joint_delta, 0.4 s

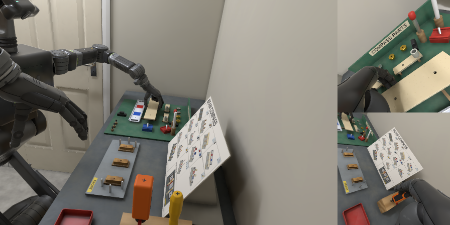R joints 110 55 -70 69 108 -93 -28, 520 -341 328, 0 0 -100, 63 78 0, 96, tips 15 -12 123, 21 106 124, 4 106 125, -13 107 122, -28 104 102. L joints 84 90 -88 110 62 -54 46, 442 479 48, 0 0 -100, -96 -27 0, 54, tips 15 -12 125, 24 -81 126, 6 -82 125, -9 -40 61, -21 -39 55. Torso joints 267. Base. Camera 846 -651 593, -23 87 -43, 94 31 11

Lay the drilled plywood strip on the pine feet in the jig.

R499500500500500501500500t500500500 L538440532569481380592485t503468493i499516498m499518496r500499497l500499498 B500500500
